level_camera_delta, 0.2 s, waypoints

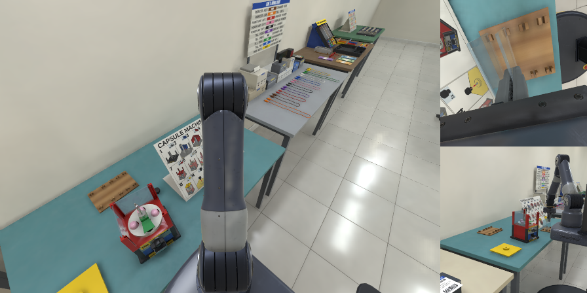R 1 705 488, 0 100 -1, 75 -1 -66, 3. Base. Camera 1560, 0 70 72, 100 0 0

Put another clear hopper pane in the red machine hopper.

R499479499500500500497 B500500500
